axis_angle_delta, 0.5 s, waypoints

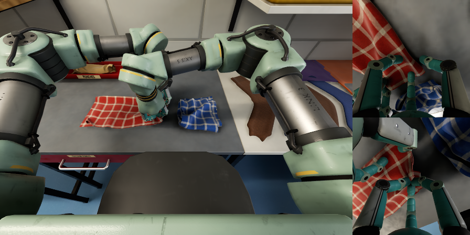R 434 82 805, 27 -2 -96, -91 -32 -25, 2, tips 0 -10 143, 7 4 143, -8 4 142. L 524 73 799, -1 0 -100, 99 -17 -1, 41, tips 0 29 147, 25 -14 146, -25 -14 146. Base. Head 0 52. Camera 102 1 1207, 62 0 -79, 0 -100 0

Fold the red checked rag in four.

right position: 0.0 0.0 0.0; gripper: 1.7; thumb: 0.0 1.9 -1.1; index: -2.5 -1.5 -2.1; middle: 2.5 -1.4 -2.0
left position: 0.0 0.0 -0.6; rotation: -0.15 -0.98 -0.12 0.1; thumb: 0.0 0.0 0.0; index: 0.0 0.0 0.0; middle: 0.0 0.0 0.0
base: 0.0 0.0 0.0
